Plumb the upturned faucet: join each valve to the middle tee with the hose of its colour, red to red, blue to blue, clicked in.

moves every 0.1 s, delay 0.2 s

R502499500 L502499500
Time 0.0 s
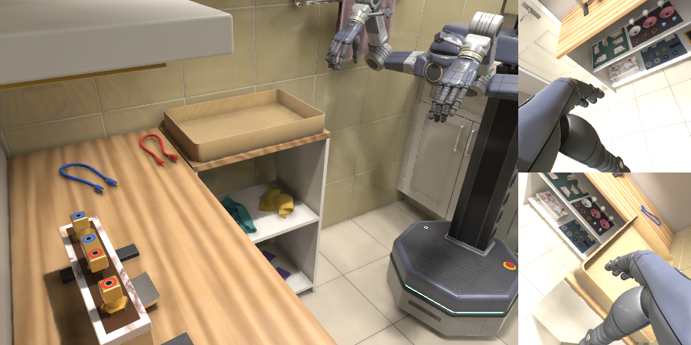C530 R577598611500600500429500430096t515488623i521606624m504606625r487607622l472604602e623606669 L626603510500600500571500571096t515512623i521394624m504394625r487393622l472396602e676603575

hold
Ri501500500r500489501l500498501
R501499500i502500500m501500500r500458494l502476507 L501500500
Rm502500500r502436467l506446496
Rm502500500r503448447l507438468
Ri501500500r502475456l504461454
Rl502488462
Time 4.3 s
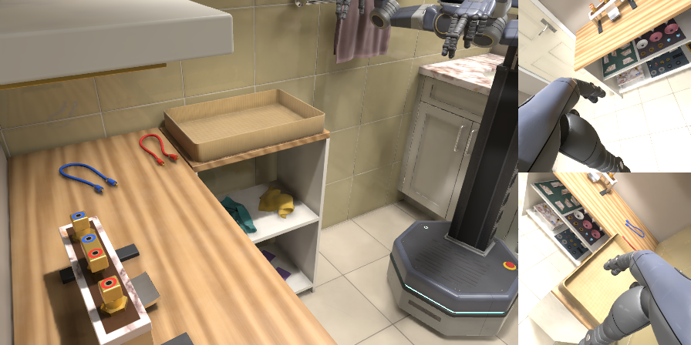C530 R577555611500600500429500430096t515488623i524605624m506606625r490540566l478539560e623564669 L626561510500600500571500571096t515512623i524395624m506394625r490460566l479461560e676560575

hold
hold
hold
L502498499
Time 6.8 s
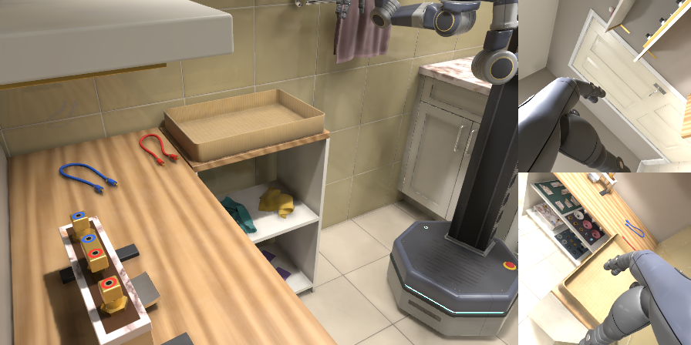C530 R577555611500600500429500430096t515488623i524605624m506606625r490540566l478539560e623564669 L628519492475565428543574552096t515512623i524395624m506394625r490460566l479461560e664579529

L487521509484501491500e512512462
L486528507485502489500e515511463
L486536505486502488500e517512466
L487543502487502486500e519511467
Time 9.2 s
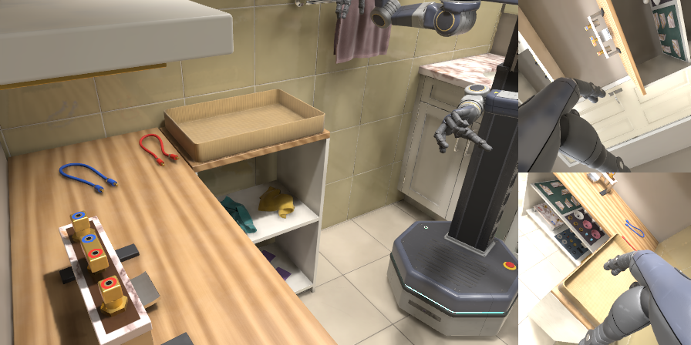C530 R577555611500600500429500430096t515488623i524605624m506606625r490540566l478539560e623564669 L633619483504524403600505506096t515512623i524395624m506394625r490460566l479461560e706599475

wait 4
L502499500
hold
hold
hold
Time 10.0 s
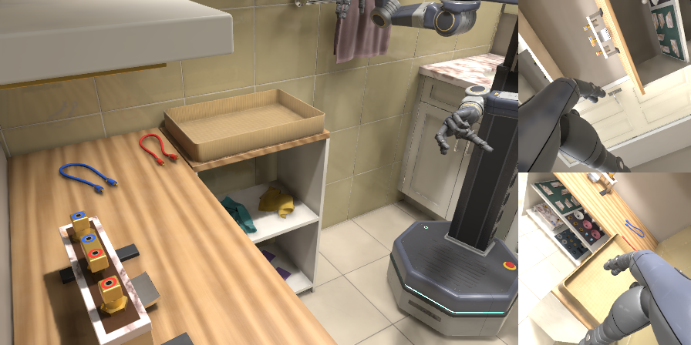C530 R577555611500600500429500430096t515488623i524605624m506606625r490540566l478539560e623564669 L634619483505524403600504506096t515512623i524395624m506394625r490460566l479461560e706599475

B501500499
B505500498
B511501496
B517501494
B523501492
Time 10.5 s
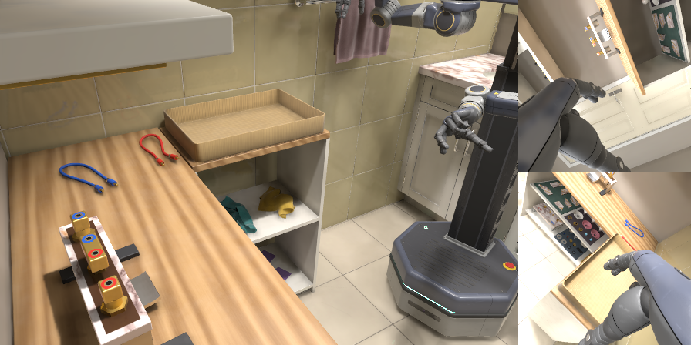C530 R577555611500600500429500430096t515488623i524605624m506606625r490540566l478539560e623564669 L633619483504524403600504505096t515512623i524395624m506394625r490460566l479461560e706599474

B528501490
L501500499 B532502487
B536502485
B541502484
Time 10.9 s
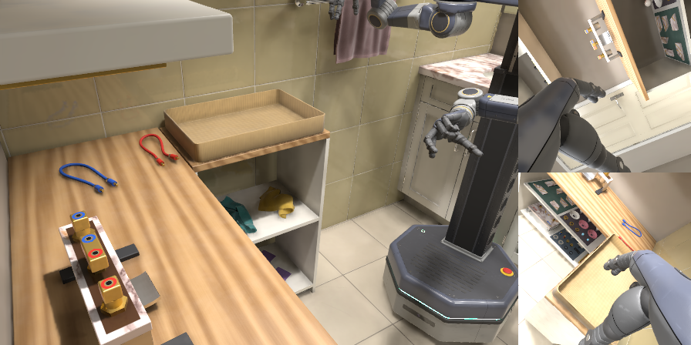C530 R570555607500600500427500432096t515488623i524605624m506606625r490540566l478539560e619564664 L623619477501524403600504503096t515512623i524395624m506394625r490460566l479461560e697599468

B545502483
B549502482
B553502480
B556503479
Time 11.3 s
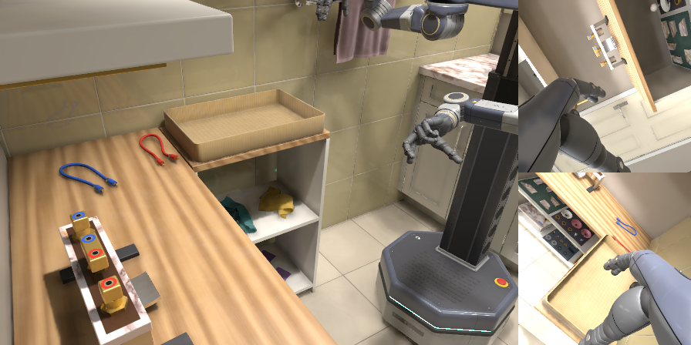C530 R559555600500600500423500436096t515488623i524605624m506606625r490540566l478539560e611564655 L605619468496524403600504497096t515512623i524395624m506394625r490460566l479461560e679599455

R501499499 B558503478
B560503477
B562502476
B563502476
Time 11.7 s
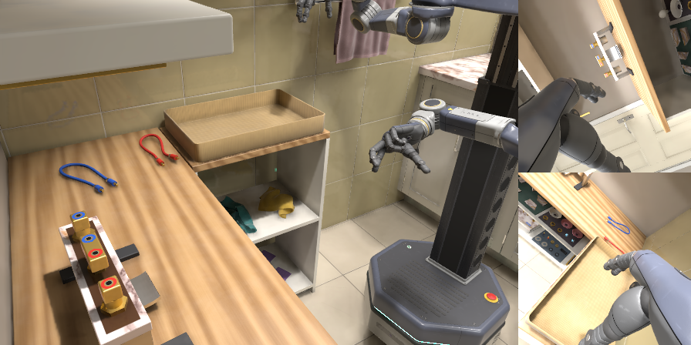C530 R543555592500600500419500441096t515488623i524605624m506606625r490540566l478539560e599564644 L580619457490524403599504491096t515512623i524395624m506394625r490460566l479461560e654599440

B564503476
B564503475
B564503475
B563503476
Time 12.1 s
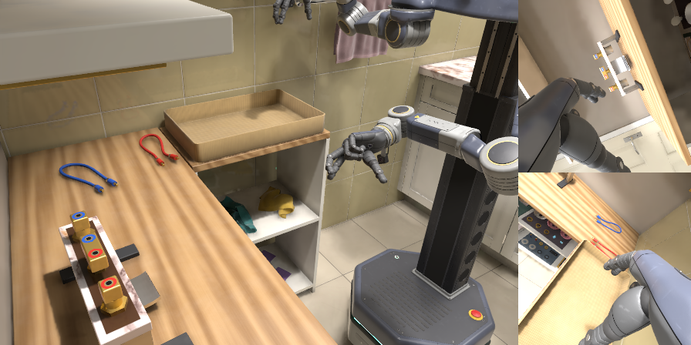C530 R525555585500600500415500447096t515488623i524605624m506606625r490540566l478539560e584564632 L552619447483524404599504483096t515512623i524395624m506394625r490460566l479461560e624599425

B562502476
L501499500 B561502477
B559502478
B556503479
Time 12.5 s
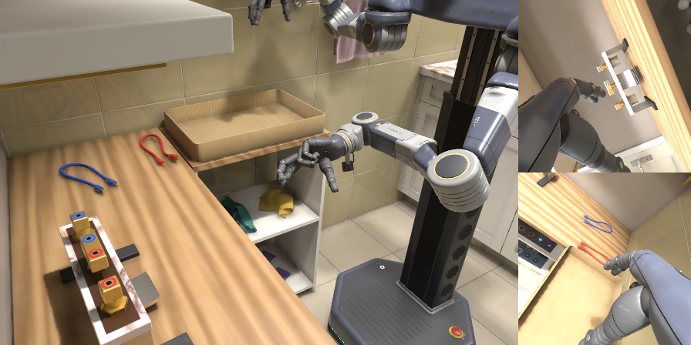C530 R506555578500600500411500454096t515488623i524605624m506606625r490540566l478539560e569564622 L523619440476524406597504476096t515512623i524395624m506394625r490460566l479461560e593599412

B553502479
B550502481
B546502482
B542502484
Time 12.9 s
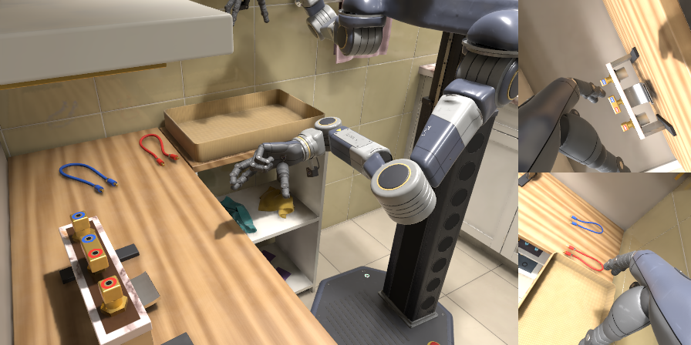C530 R489555574500600500409500460096t515488623i524605624m506606625r490540566l478539560e555564613 L497619435470524408595504470096t515512623i524395624m506394625r490460566l479461560e565599402

B538502486
B533502488
B528502489
B523501491
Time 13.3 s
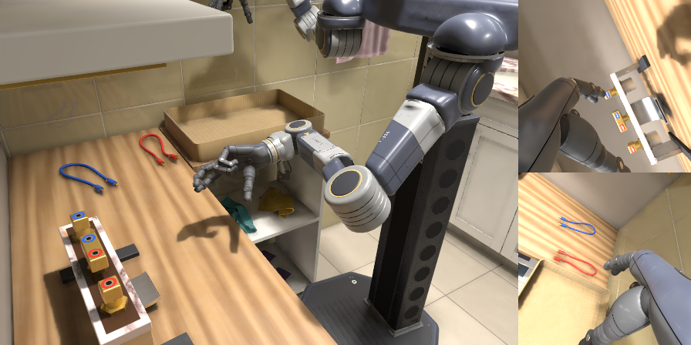C530 R477555572500600500407500464096t515488623i524605624m506606625r490540566l478539560e544564607 L478619432465524409594504465096t515512623i524395624m506394625r490460566l479461560e543599396

B518501493
B513501495
B507501497
hold
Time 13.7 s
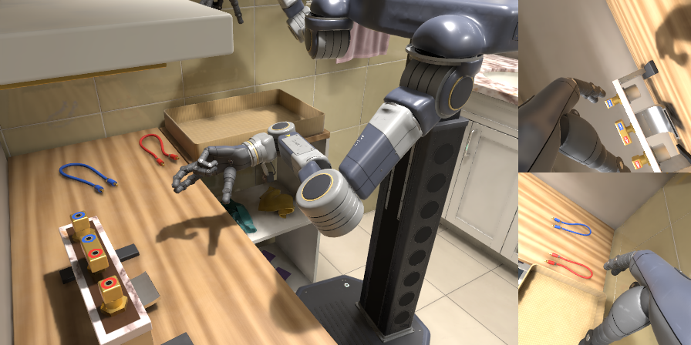C530 R470555571500600500406500466096t515488623i524605624m506606625r490540566l478539560e537564604 L468619431463524410593504463096t515512623i524395624m506394625r490460566l479461560e531599393

hold
hold
hold
hold
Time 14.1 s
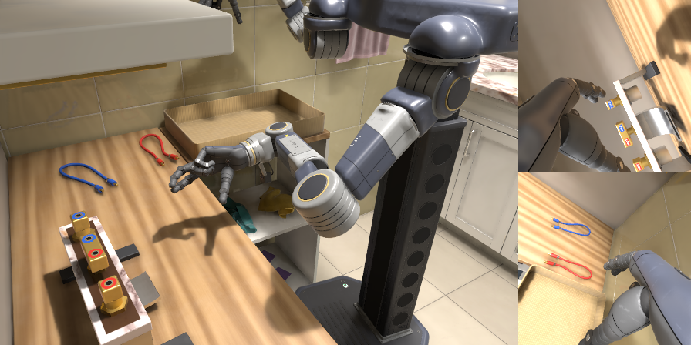C530 R470555571500600500406500467096t515488623i524605624m506606625r490540566l478539560e536564603 L467619431463524410593504463096t515512623i524395624m506394625r490460566l479461560e529599392

hold
hold
hold
R496506499500503500500t500502501i500496501m500498500 L506499498499503501500t500498501i500504501m500502500
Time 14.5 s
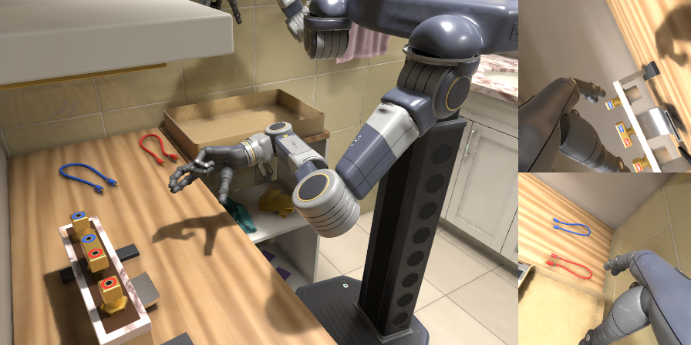C530 R470555571500600500406500467096t515488623i524605624m506606625r490540566l478539560e536564603 L466619431463524410593504463096t515512623i524395624m506394625r490460566l479461560e529599392

R488515499500507500500t500510501i500486501m500489500 L511500496497506502500t500490501i500514501m500511500
R479524499500511500500t500511501i500486501m500488500 L516501494495510503500t500489501i500514501m500512500
R473532499500514500500t500513501i500489500m500488500 L521501493493513503500t500487501i500511500m500512500
R470536499500515501500t500512500i500490500m500488500e494515497 L524501492492515503500t500488500i500510500m500512500
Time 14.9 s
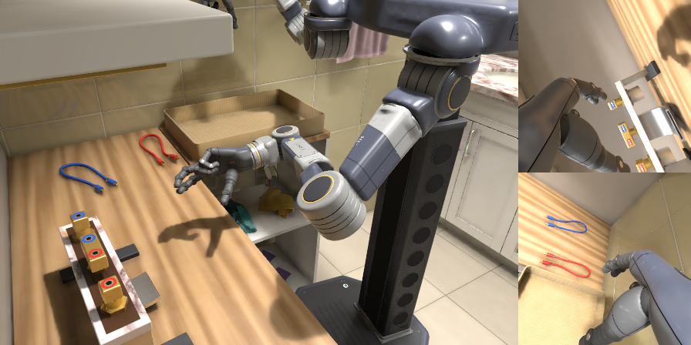C530 R466560571501600500404501473089t515494624i524596626m506600625r490540566l478539560e535565603 L469619430457520412590505457089t515506624i524404626m506400625r490460566l479461560e530599390

R469537499501516501500t500512500i500489500m500488500 L524501491492515504500t500488500i500511500m500512500
R469537499501517501500t500512500i500489500m500488500 L523501491492515504500t500488500i500511500m500512500
R468538499500517501500t500512500i500489500m500488500 L522501492493514503500t500488500i500511500m500512500
R468538499500516501500t500511500i500489500m500488500 L517501493495510502500t500489500i500512500m500512500
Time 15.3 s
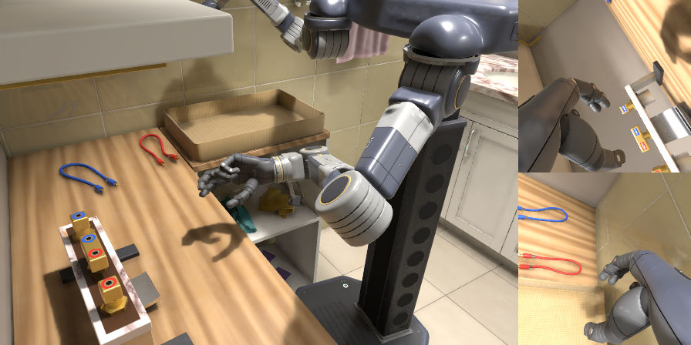C530 R452576571501600500400501497060t515508624i524582626m506585625r490540566l478539560e532572602 L478619427437508423577503437060t515492624i524418626m506415625r490460566l479461560e536592378

R468538500500516500500t500509500i500494500m500495500e482511493 L511501495496506502500t500491500i500506500m500511500e508492491
R468538500501517500500t500502500i500496500m500495500e480509492 L506500498498503501500t500492500i500505500m500505500
R468538499501517501500t500503500m500497500e479512490 Lt500497500m500504500
R468537499500517501500t500502499i500497499e476512487 Lm500501500
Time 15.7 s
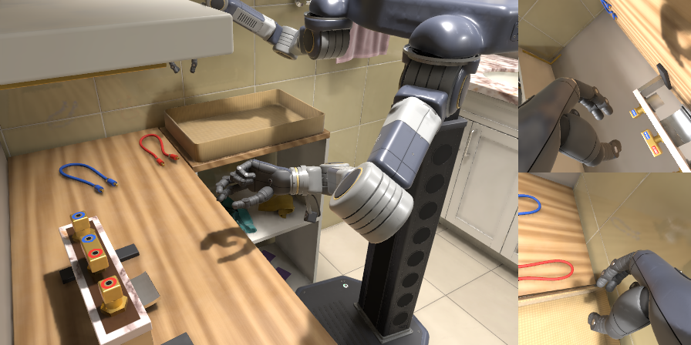C530 R437593571501600499402501521037t515521625i524571626m506573625r490540566l478539560e525578599 L484619425426500432568500426035t515479625i524429626m506429625r490460566l479461560e540584371

R468537500500517501500t501513497i499493498m500494498r500500498l501500498e474511485 Lt500494499i499505499m500505499r500500499l500500499
R468538500501517501500t500503499i500498499m500498499r500499500l501500500e474511484 Lt500498500i500501500m501500500r500501500
R468538499501517501500t500508499i500497500m500496499r500500498l500500498e472510481
R468537499500517501500t499495501i501504501m500503501r500500501l500500501e470509478 Lr500500501
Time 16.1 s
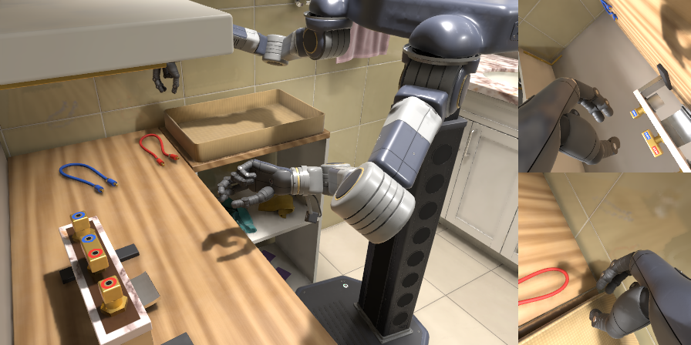C530 R423610570501600499411501545025t516527623i523566624m506568624r490540565l479539559e515582594 L484619425426500433567500426026t515474624i523433625m506433625r490460566l479461560e541584371

R468538500500517500500t499496501e470508476 Li500499500
R469536500500516500500e470506474
R471533499501515501500e472505472
R479525500501512501500e478502477
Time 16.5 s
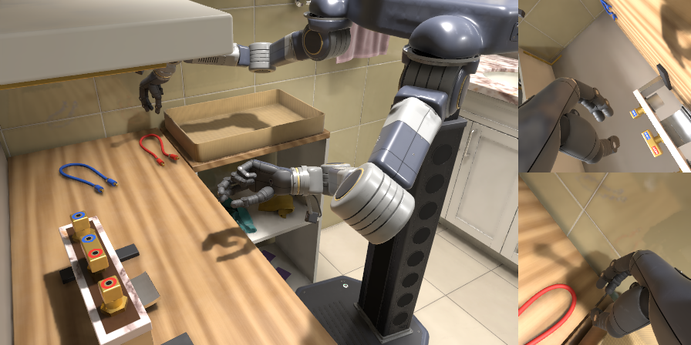C530 R408627570501600499425501566029t515525624i524569625m506570625r490540566l479539559e502586585 L484619425426500433567500426028t515474625i524432626m507431625r490460566l479461559e541584371

R487516500500508501500
R494506500500504501500
R499501500
hold
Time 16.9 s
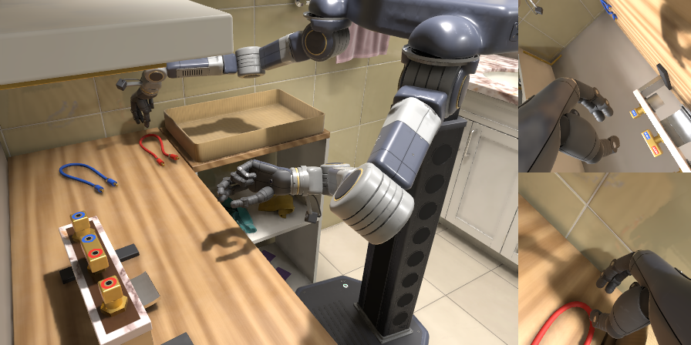C530 R399637570500600500436500576031t515524624i524569625m506570625r490540566l479539560e493588575 L484619425426500432568500426028t515474625i524432626m507431625r490460567l479461559e541584371

hold
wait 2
R502498499
hold
R502498499
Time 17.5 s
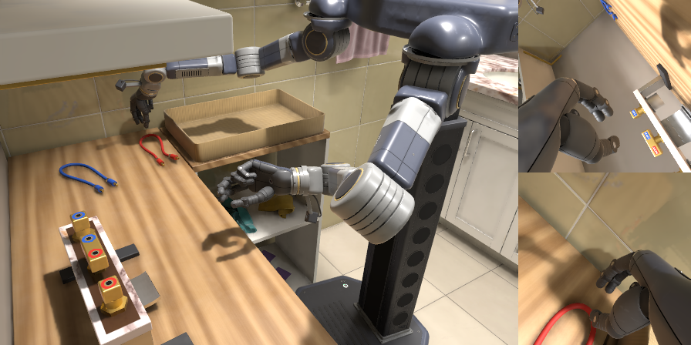C530 R399638570500600500436500577031t515524624i524569625m506570625r490540566l479539560e492588575 L484619425426500432568500426028t515474625i524432626m507431625r490460567l479461559e541584371

hold
hold
R503504500500503500500t500503500i500496500m500496500
R504511501500505500500t501505499i499498499m500498499
R505519500500506500500t502521495i499490498m500490497r500500498l500500498
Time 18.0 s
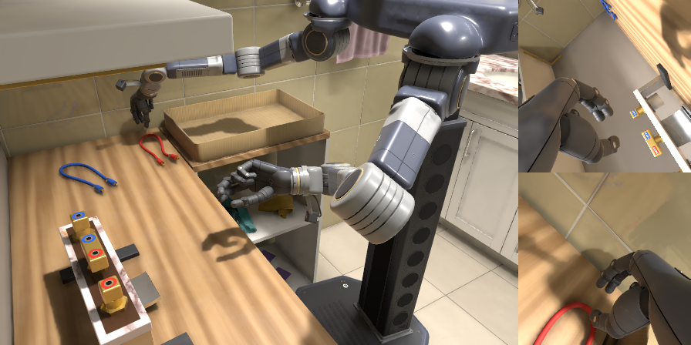C530 R399637570500600500436500577031t515524624i524569625m506570625r490540566l479539560e493588575 L484619425426500432568500426028t515474625i524432626m507431625r490460567l479461559e541584371

R505523500500507500500t501503500i500498500m500498500r501500500l501500500
R504521500t501515496i499492499m500492498r500500498l500500498
R502515500t499491503i500504502m500503502r500500501l500500501
R501507500t499492502i500503501l500500501
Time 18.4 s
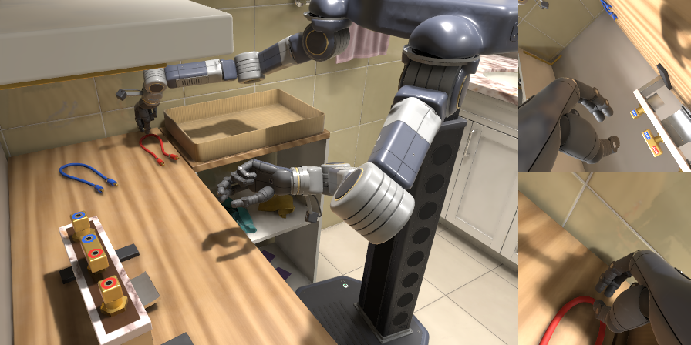C530 R401646571500600500444500583013t516536622i523563624m506564624r490540565l479539559e492591572 L484619425426500432568500426028t515474625i524432626m507431625r490460567l479461559e541584371

hold
hold
hold
hold
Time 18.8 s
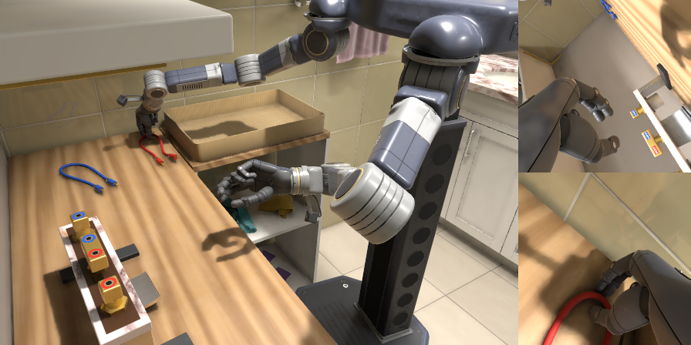C530 R401650571500600500444500583022t515529624i523565625m506566625r490540566l479539560e493593571 L484619425426500432568500426028t515474625i524432626m507431625r490460567l479461559e541584371

Rt500506500i500495500m500495500
Rt500505500
Rt500505500i500495500m500495500
Rt500504500i500495500m500495500
Rt500504500i500495500m500495500
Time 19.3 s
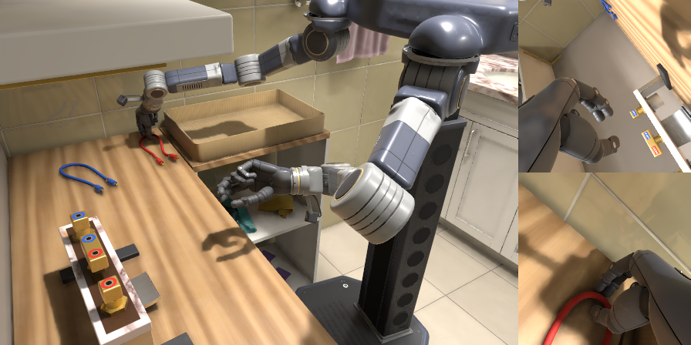C530 R401650571500600500444500583016t515532624i523562626m506562625r490540566l479539560e493593571 L484619425426500432568500426028t515474625i524432626m507431625r490460567l479461559e541584371

Rt500504500i500494500m500495500
Rt500504500i500494500m500495500
Rt500505500i500493499m500495500
Rt500507500i500492499m500495500
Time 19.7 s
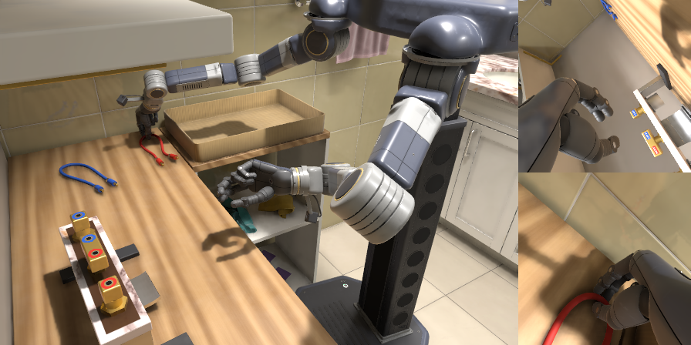C530 R401649571500600500444500583007t515535625i524558626m506557625r490540566l479539560e493593571 L484619425426500432568500426028t515474625i524432626m507431625r490460567l479461559e541584371

Rt500503499i500494499m500494499
Ri499496499m500492499
Rt500513497i498493498m500495497
Rt501522494i497491497m499493496r500500498l500500498
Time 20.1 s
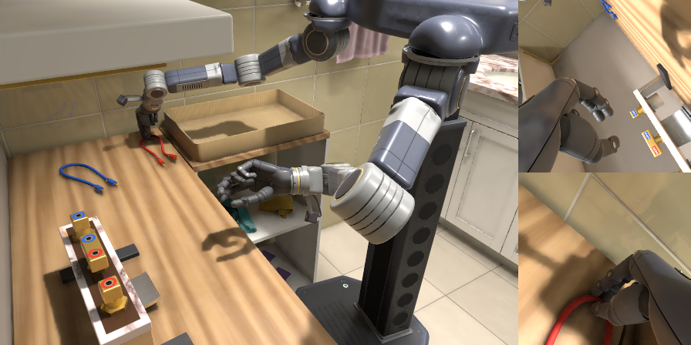C530 R401649571500600500444500583006t516534626i525554627m506554627r490540566l479539560e493593571 L484619425426500432568500426028t515474625i524432626m507431625r490460567l479461559e541584371

Rt502530490i497488495m499491493r500500497l501500497
R502498499t502530489i496486494m499488493
R502495498501500500500r500500497l501501497
R503491496502499501500r500500497
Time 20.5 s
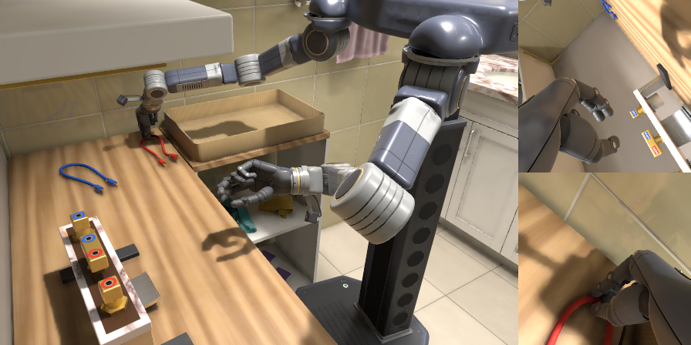C530 R401649571500600500444500583005t515534626i525553627m506553627r490540564l479539558e493593571 L484619425426500432568500426028t515474625i524432626m507431625r490460567l479461559e541584371

R504485492502497503500l500500498
R507480489503496504500r500500497l500500498e506497509
R508475484504494505500l500500498e506496510
R509470480505493507500r500501497l500501498e507497510
